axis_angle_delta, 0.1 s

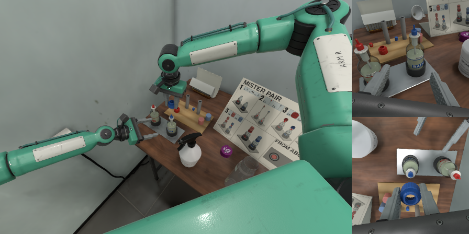R 567 -150 219, 1 -1 -100, 67 74 0, 33. L 557 -48 107, 20 -91 -37, -97 -12 -23, 72. Base. Head -18 49. Camera 129 -24 668, 62 -20 -76, -31 -95 0

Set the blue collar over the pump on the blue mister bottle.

right position: -0.2 0.3 -2.0; rotation: 0.26 0.78 0.58 0.8; gripper: 0.0
left position: -2.1 -2.7 -1.8; rotation: -0.68 0.32 0.66 18.2
base: 0.0 0.0 0.0
